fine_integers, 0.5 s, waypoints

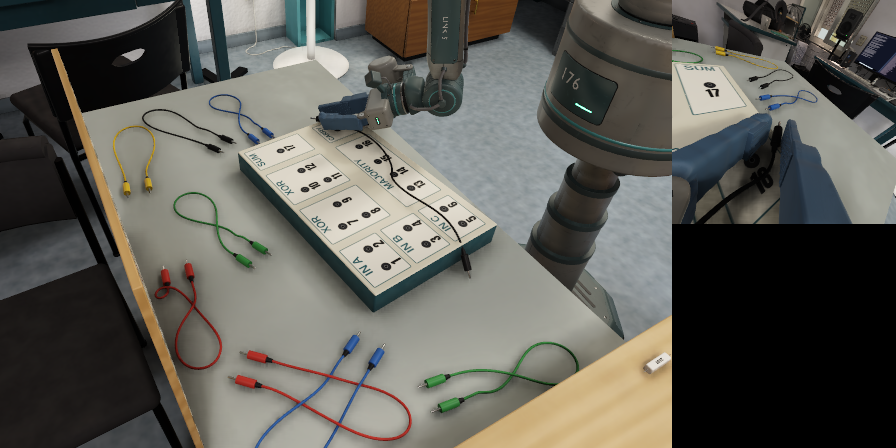R 601 -223 824, 76 -54 -36, -54 -84 10, 17. Base. Camera 942 641 1402, -28 -66 -70, -93 37 3
60135,-22305,82416,22284,-5710,14816,1695,0,0,0

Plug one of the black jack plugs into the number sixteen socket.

60045,-22270,82068,22342,-5741,14756,0,-1,0,0
